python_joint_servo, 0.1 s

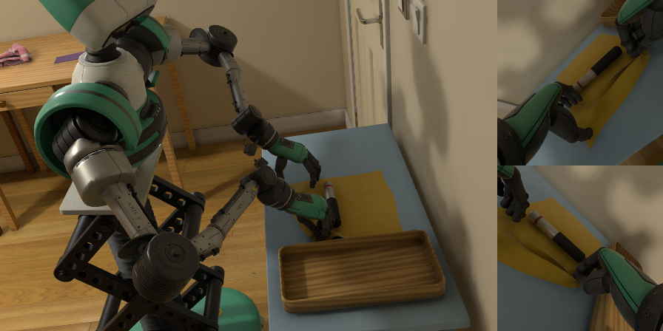R joints 49 49 -76 118 17 -65 67, 446 -92 775, 4 2 -100, 98 19 4, 0, tips 13 52 119, 22 54 125, 3 58 125, -12 50 122, -28 52 109. L joints 66 51 -95 125 17 -69 84, 411 94 784, 2 -1 -100, -99 11 -2, 60, tips 15 -9 125, 21 -84 125, 4 -84 125, -12 -85 121, -27 -87 109. Torso joints 249. Base. Camera 474 -1119 1673, -12 82 -55, 99 4 -16
right.servo_j([0.854, 0.847, -1.320, 2.066, 0.293, -1.130, 1.164])
right.gripper.move(0.000)
right.move_thumb(0.013, 0.052, 0.119)
right.move_index(0.022, 0.054, 0.125)
right.move_middle(0.003, 0.058, 0.125)
right.move_ring(-0.012, 0.050, 0.122)
right.move_little(-0.028, 0.052, 0.109)
left.servo_j([1.145, 0.892, -1.663, 2.188, 0.304, -1.213, 1.466])
left.gripper.move(0.060)
left.move_thumb(0.015, -0.009, 0.125)
left.move_index(0.021, -0.084, 0.125)
left.move_middle(0.004, -0.084, 0.125)
left.move_ring(-0.012, -0.085, 0.121)
left.move_little(-0.027, -0.087, 0.109)
torso.move(0.249)
base.move(0.000, 0.000, 0.000)

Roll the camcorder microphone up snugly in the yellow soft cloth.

right.servo_j([0.852, 0.846, -1.321, 2.058, 0.296, -1.123, 1.163])
right.move_thumb(0.020, 0.071, 0.108)
right.move_index(0.020, 0.037, 0.118)
right.move_middle(0.004, 0.046, 0.120)
right.move_ring(-0.012, 0.051, 0.122)
right.move_little(-0.028, 0.053, 0.109)
left.servo_j([1.136, 0.881, -1.684, 2.162, 0.276, -1.194, 1.484])
left.move_index(0.021, -0.085, 0.125)
